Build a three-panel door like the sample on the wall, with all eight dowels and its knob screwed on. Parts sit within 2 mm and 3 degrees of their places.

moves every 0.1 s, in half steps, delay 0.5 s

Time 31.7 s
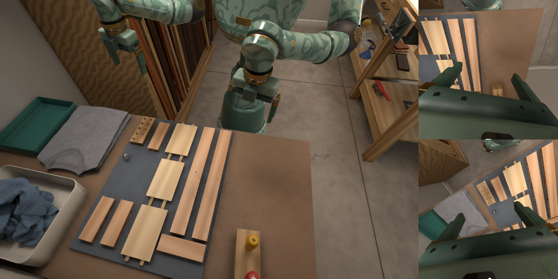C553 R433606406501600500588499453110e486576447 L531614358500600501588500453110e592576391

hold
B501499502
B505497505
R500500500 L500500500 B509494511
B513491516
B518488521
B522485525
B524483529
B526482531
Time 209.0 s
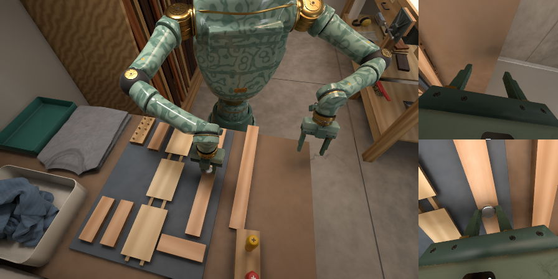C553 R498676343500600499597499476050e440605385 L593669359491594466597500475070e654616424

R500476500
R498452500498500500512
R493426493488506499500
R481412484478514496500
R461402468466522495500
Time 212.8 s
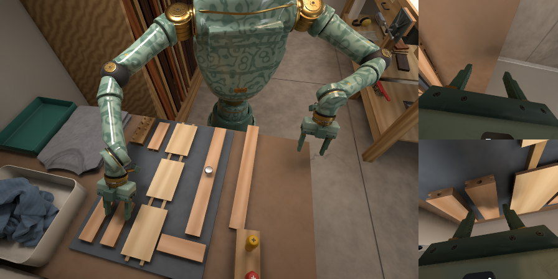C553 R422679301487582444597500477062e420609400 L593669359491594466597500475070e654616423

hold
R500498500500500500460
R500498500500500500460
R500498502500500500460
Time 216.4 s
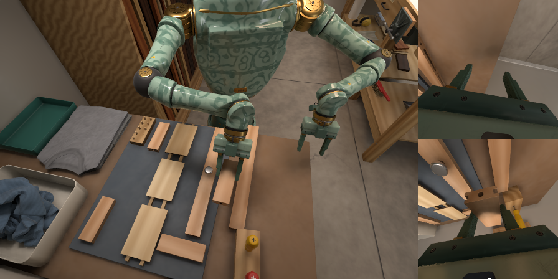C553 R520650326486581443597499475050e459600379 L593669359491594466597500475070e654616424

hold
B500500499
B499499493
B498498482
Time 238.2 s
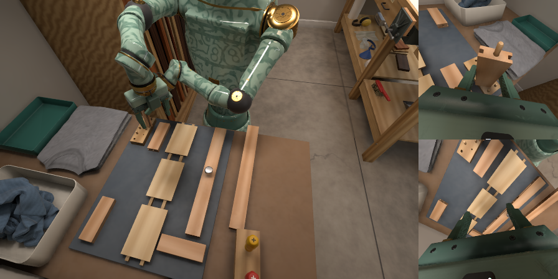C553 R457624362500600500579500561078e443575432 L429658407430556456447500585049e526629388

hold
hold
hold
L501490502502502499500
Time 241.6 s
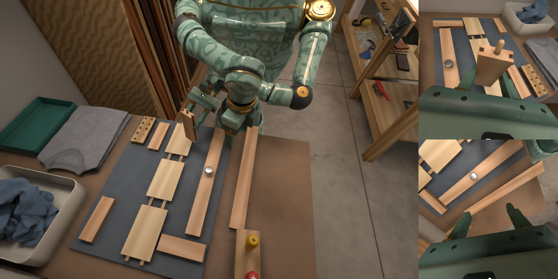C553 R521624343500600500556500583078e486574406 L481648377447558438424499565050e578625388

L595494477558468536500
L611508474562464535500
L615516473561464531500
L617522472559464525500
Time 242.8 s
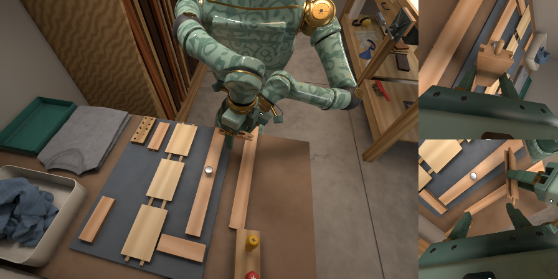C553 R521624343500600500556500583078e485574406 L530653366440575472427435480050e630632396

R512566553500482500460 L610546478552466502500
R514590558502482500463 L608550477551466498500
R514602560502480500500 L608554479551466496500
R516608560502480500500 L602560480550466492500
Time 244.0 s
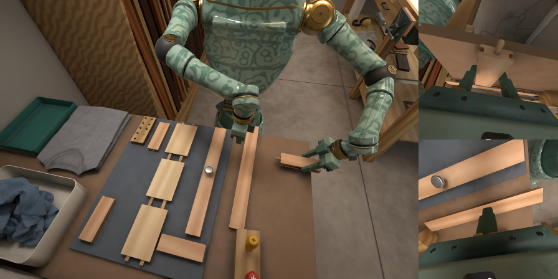C553 R528666367500600500529500596000e469593406 L591684354444581514476499403050e654623409

hold
hold
hold
hold
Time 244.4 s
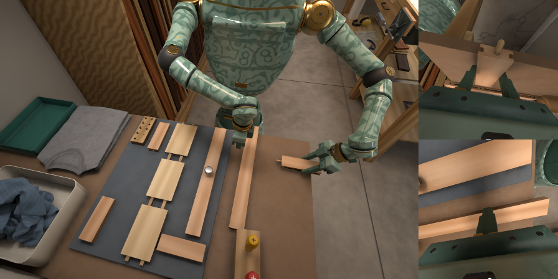C553 R528674369500600500525500597000e469599406 L591685353444582514476500403050e654624409

R504516499 L484498504501500498500
R508532498 L467496508
R506542499 L447496512500500498500
R502542501 L438498515
R500540502 L442500514
R500536502 L454502513
R500522500 L463502511
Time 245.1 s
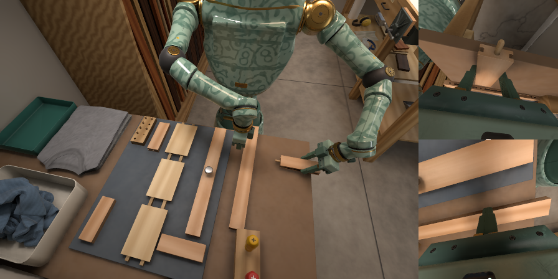C553 R529677369500600500525500597000e471601406 L588685354445582514476501403050e653624408

L469504509
hold
L494500501
hold
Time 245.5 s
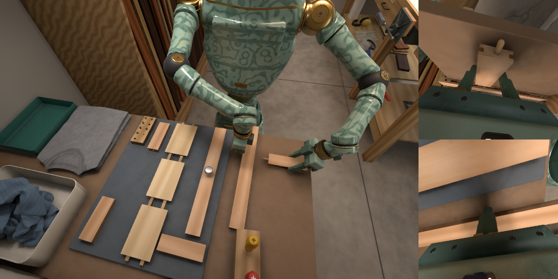C553 R530686369500600500525500597000e473607407 L577686357445583514476500403050e649627406

hold
hold
R502500501 L497498503
R504500501 L493498504
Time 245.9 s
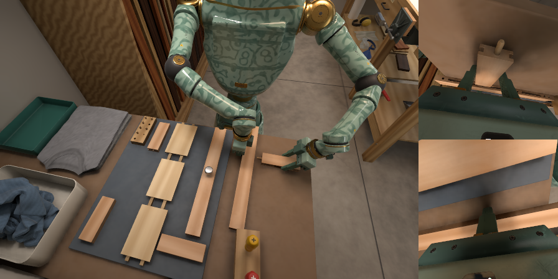C553 R530687369500600500525500597000e473607407 L572686358445582514476500403050e648628406

R506500501 L489498505
R504498499 L488498503
R504498499 L488498503
R504498499 L491498504
R504500501 L491498504
R506500501 L491498504
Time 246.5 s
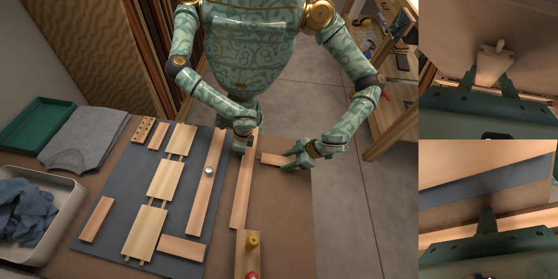C553 R530687369500600500525500597000e474608407 L571686358445582514476500403050e647628405

L487500505500500500500
R510498500500500498500 L485500506
L482498504
R512498499 L479496505
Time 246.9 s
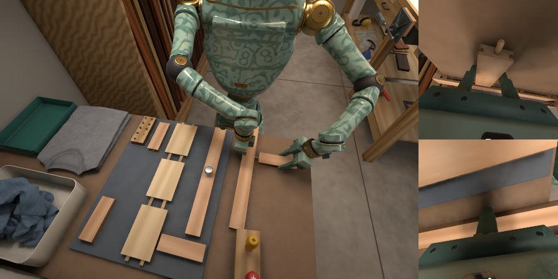C553 R531687368500600500525500597000e475608407 L569686359445583513476500403050e646629405

R514498499 L477496507
R500500500500500500500 L500498500500500500500
R500498502500500498500 L502498501501500504500
hold
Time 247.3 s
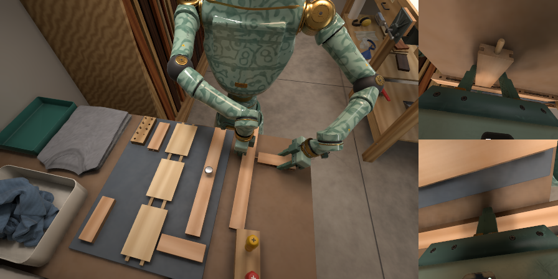C553 R531687368499600500525500597000e475608407 L568687359446583513476500403050e646629404

hold
hold
R499500502 L500498500
L500498500500500500522
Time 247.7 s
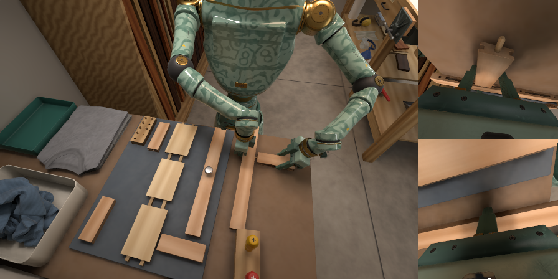C553 R531687368499600500524500597000e475608407 L568687359446583513476500403050e646629404

R500500502500500498500
L500498502500500502500
hold
hold
L512488499
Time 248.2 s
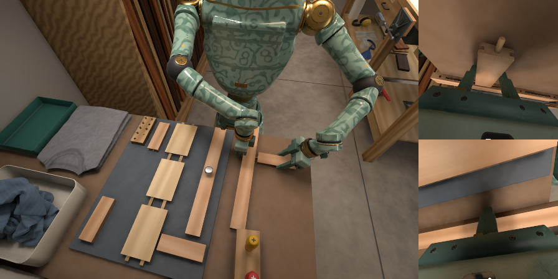C553 R531687368500600500525500597000e475608407 L568686359446583514476500403060e646629404

L530472495
L539462491500500498500
L539462493499502494500
L524450498499506488500
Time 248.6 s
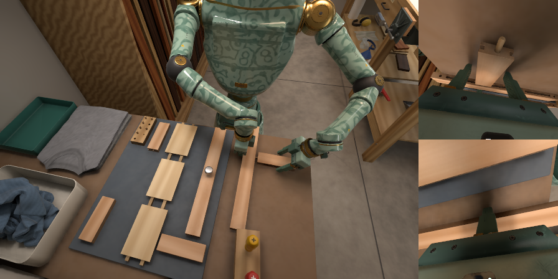C553 R531687368501600500525500597000e474608407 L568686359445583514476500403072e646629405

L510434506499508480460
L504434507497508472460
L510446506494506466460
L528480497491504461460
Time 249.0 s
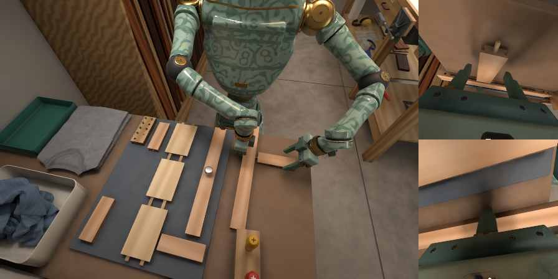C553 R531687368500600500525500597000e474608407 L575680357447584513476500403072e650624405

L546522487488500460500
L557562480487498462500
L560584478485494464500
L547582483487494472500
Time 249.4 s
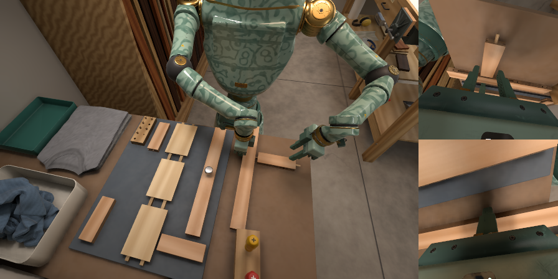C553 R531687368500600500525500597000e474608407 L577669358461591514471503404031e650619402

L528568489492494481500
L511542495493496489500
hold
hold
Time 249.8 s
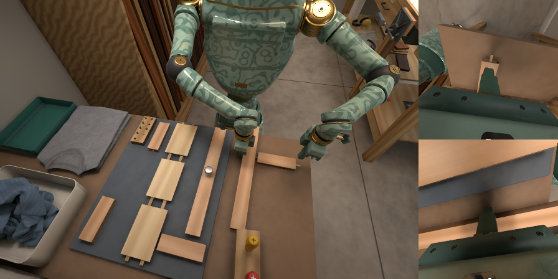C553 R531687368500600500525500597000e474608407 L588678355490599505473502404000e648617399

hold
hold
L498500500
R502498501 L494500501
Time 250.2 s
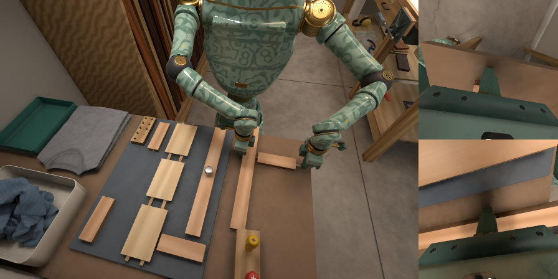C553 R531687368500600500525500597000e474608407 L592687353499600500476500403000e646621400

R504498501 L490500502
R504498499 L491498504
R504500499 L487498505
R506500499 L482498504
R510500500 L481498505
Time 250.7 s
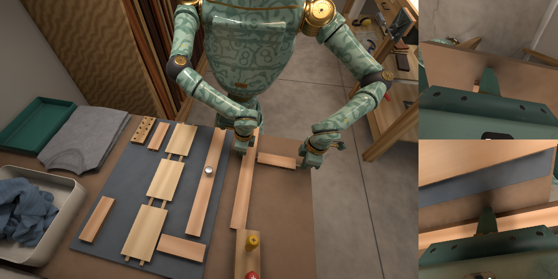C553 R531687368500600500525500597000e474608407 L591688353499600500476500403000e646621400

R512498499 L477498507
R514498499 L473498508
R516498498 L471498509
R520498499 L471498509
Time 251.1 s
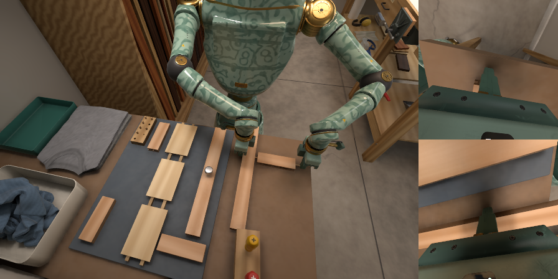C553 R531687368500600500524500597000e475608407 L591688353501600499476499403000e645621399

L469498509
R522498499 L467498510
L465498510
R525498500 L465498510
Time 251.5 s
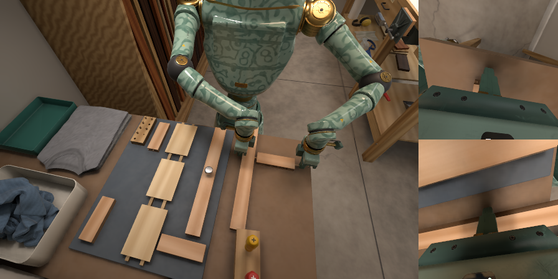C553 R531687368499600500525500597000e475608407 L590687354502600499476499403000e645622399

R527498500 L463498511
R527498500 L462498511
R527498500 L462498513
R529498499 L460498514
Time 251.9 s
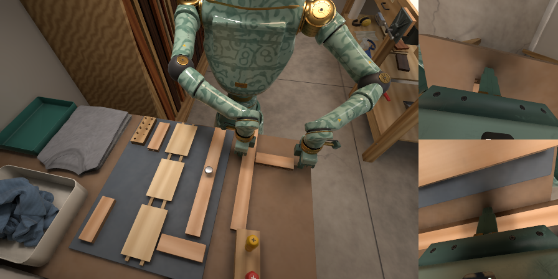C553 R531687368498600500525500597000e476608407 L588687354503600499477499403000e643622398

R531498499 L456498514
R500500500500500500500 L500500500500500500500
hold
hold
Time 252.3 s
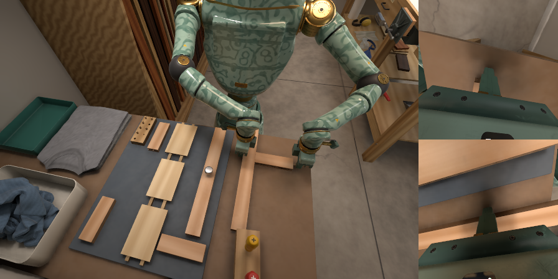C553 R531687367497600500525500597000e477608407 L587687354504600498477499403000e643622397

hold
hold
hold
R499472502 L504484501
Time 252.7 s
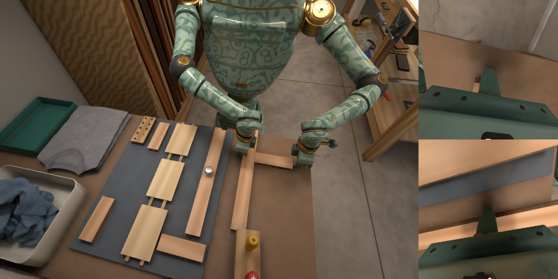C553 R531687367496600501524500597000e477608407 L587688354506600498477499403000e642622397

R495444503500500498540 L508470500
R489424505500500500540 L510462498
R480418509500500500540 L508468500
R453420519500500498522 L506482499
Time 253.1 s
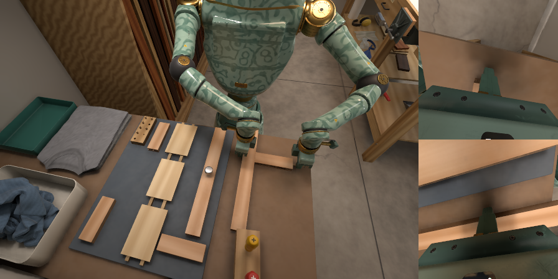C553 R531687367497600500525500597000e477608407 L587688354505600498477499403000e642622397

R425430530500500498500
R402444538499500496500
R393458542497498495500 L499498502
R387468545497496495500
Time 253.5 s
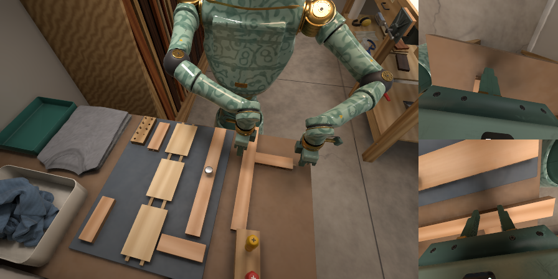C553 R529673368497600500525501597058e471599406 L589681353505600498477499403000e644619397

R383476546499492494500
R383482542500486492500
R382486540500480490500
R384488538502472489500
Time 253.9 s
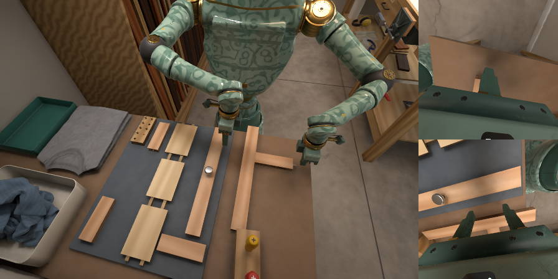C553 R511661375501600497524502597062e449590412 L589681353505600498477499403000e645618397

R387492535504462489500
R396496529507452486500
R405498523509444486500
R417500515513434485500
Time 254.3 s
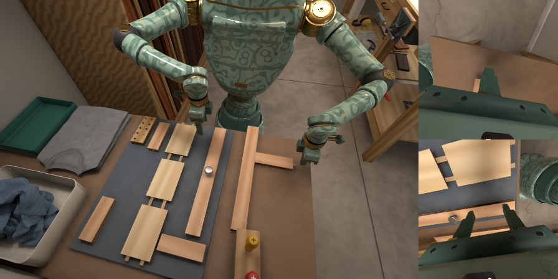C553 R487657384507600496515503599062e425590429 L589680353505600498477499403000e645618397

R426500509517428484500
R435504503520420481500
R442510499522416478500
R452518495525414476500
